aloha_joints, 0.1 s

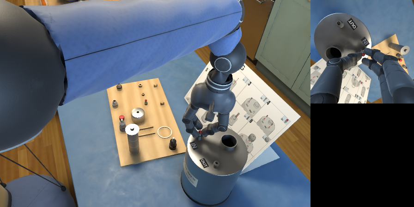R joints 113 29 -124 83 -73 26 -8, 874 -245 251, -7 2 -100, -86 51 7, 1, tips 0 -12 177, 15 13 179, -15 9 177. Torso joints 784. Base. Camera 651 -658 845, 13 67 -73, 98 -19 0
[1.980, 0.511, -2.157, 1.454, -1.271, 0.455, -0.146, 0.00, 0.000, -0.012, 0.177, 0.015, 0.013, 0.179, -0.015, 0.009, 0.177, 0.784, 0.000, 0.000, 0.000]

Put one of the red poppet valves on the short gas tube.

[1.980, 0.511, -2.157, 1.455, -1.271, 0.455, -0.145, 0.04, 0.000, -0.016, 0.177, 0.015, 0.017, 0.179, -0.015, 0.013, 0.177, 0.784, 0.000, 0.000, 0.000]
